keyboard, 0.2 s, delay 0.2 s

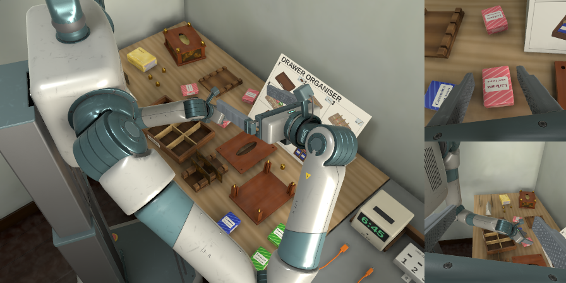R 82 624 631, -50 34 79, 86 14 49, 128. L 54 1152 1081, 44 68 58, 79 1 -61, 71. Base. Camera 1205, 0 78 63, 100 0 0

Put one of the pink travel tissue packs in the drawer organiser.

L> d2 f6 w2
